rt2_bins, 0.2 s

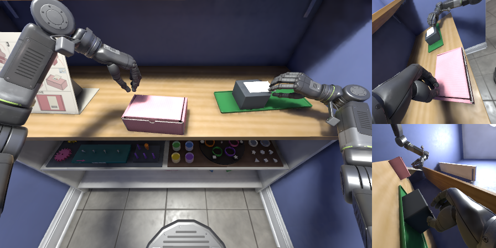R 623 -363 933, 57 62 -55, -6 69 72, 29, tips 15 27 124, 21 70 125, 4 71 125, -12 70 122, -27 73 109. L 556 191 996, 0 0 -100, -39 92 0, 3, tips 15 -38 124, 21 -55 126, 4 -56 126, -12 -56 122, -27 -58 109. Base. Head 0 40. Camera 157 -1 1266, 65 0 -76, 0 -100 0

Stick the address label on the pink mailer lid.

0 141 132 127 128 128 128 196 129 136 127 128 125 128 128 127 128 128 126 128 128 126 128 128 128 128 128 128 128 248 128 128 128 128 128 128 128 128 128 128 128 128 128 128 128 128 128 128 128 128
